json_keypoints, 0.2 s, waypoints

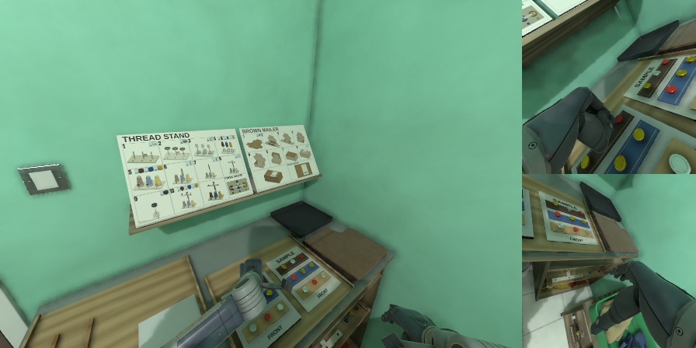R 344 -364 107, 5 -4 -100, 95 -31 6, 96, tips 15 -12 123, 21 106 124, 4 106 125, -13 107 122, -28 104 102. L 598 -50 57, 33 -10 -94, -94 2 -33, 0, tips 21 -44 80, 18 -47 124, 6 -44 74, -10 -40 66, -23 -38 59. Base. Camera 125 -11 635, 94 -10 -34, -10 -99 0
{"right": {"points": [338.9, -359.2, 226.9, 289.4, -346.2, 103.9, 399.6, -381.8, 110.5], "thumb": [15.0, -12.0, 123.1], "index": [21.1, 105.6, 124.2], "middle": [4.0, 106.3, 125.3], "ring": [-12.5, 106.7, 121.6], "little": [-28.1, 104.4, 102.2]}, "left": {"points": [559.3, -38.1, 169.8, 589.0, -49.3, 53.7, 607.8, -49.7, 60.2], "thumb": [21.1, -44.2, 80.4], "index": [17.6, -46.8, 124.2], "middle": [6.1, -43.6, 74.2], "ring": [-10.2, -40.1, 66.3], "little": [-22.5, -38.4, 59.4]}, "base": [0.0, 0.0, 0.000]}

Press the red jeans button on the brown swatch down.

{"right": {"points": [339.4, -358.8, 226.7, 289.5, -346.0, 103.8, 399.8, -381.3, 110.1]}, "left": {"points": [563.2, -44.9, 162.6, 592.4, -56.2, 46.4, 611.3, -56.6, 52.9], "thumb": [21.2, -43.8, 80.0], "index": [17.6, -46.8, 124.7], "middle": [6.1, -43.4, 74.5], "ring": [-10.4, -40.0, 65.7], "little": [-22.5, -38.4, 59.3]}, "base": [0.0, -0.2, 0.000]}
